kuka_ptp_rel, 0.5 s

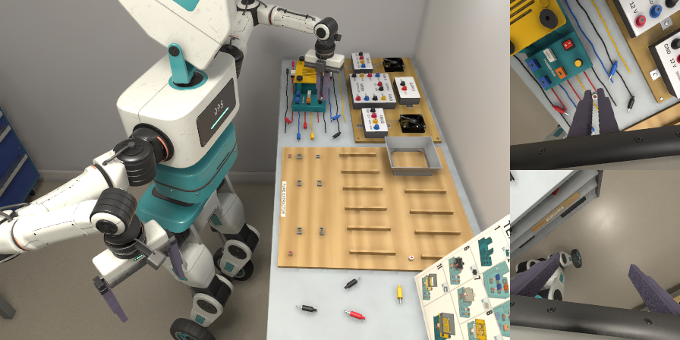R joints 82 112 -53 124 -70 112 -139, 219 -470 229, 0 0 -100, -40 -92 0, 128. L joints 72 106 -71 117 95 -89 -81, 287 500 110, 0 0 -100, 100 -6 0, 10. Torso joints 369. Base. Camera 640 -770 993, -33 64 -69, 91 41 -6

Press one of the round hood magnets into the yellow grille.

R: PTP_REL {A1 -0.03, A2 0.18, A3 -0.34, A4 0.19, A5 -0.15, A6 -0.36, A7 -0.08}
L: PTP_REL {A1 1.76, A2 4.29, A3 -0.66, A4 -19.21, A5 0.96, A6 -2.89, A7 -20.81}
L: GRIP(0.1)
SET_torso({t1 1.8})
